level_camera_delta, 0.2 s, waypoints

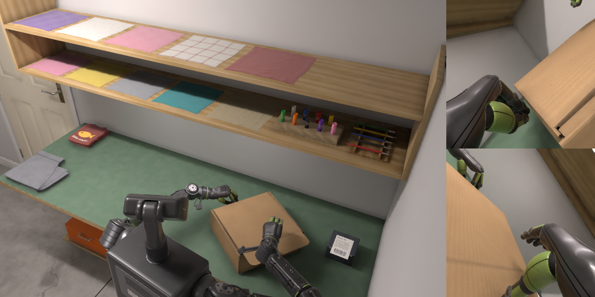R 210 1208 1074, 34 83 45, 1 -48 88, 96, tips 14 -12 123, 21 105 124, 4 106 125, -12 107 122, -27 102 104. L 59 1294 1355, 65 76 4, -75 65 -7, 0, tips 14 -40 125, 21 -49 125, 4 -50 125, -12 -51 122, -28 -53 109. Base. Camera 1384, 0 58 82, 100 0 0

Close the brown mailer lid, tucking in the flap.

R501513498505500502500t501500500i500500500m500500500l499502499 L500500500t501497499i500500500m500500499r500499500l500499500 B500500500
